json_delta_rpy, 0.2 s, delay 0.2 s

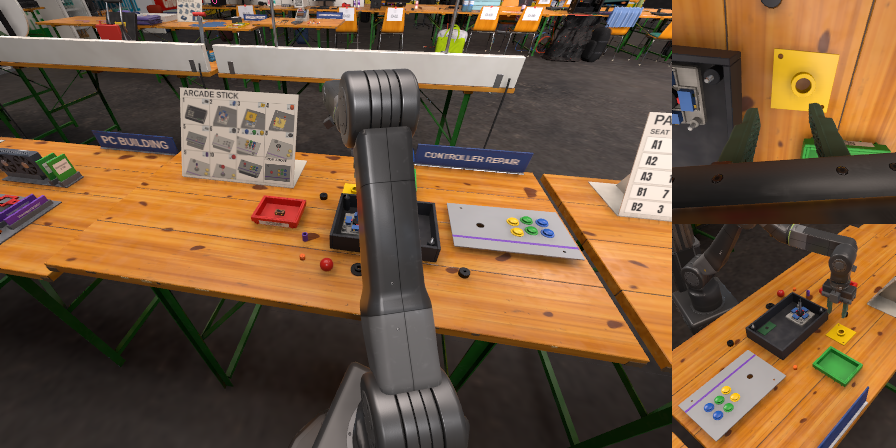R 624 322 107, 0 0 -100, 89 45 -1, 46. Base. Camera -93 39 569, 67 33 -67, 45 -90 0

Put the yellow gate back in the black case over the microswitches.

{"arm": {"position": {"x": 4.0, "y": 2.0, "z": -18.0}, "rotation": {"roll": 0.0, "pitch": -0.1, "yaw": -1.0}}}
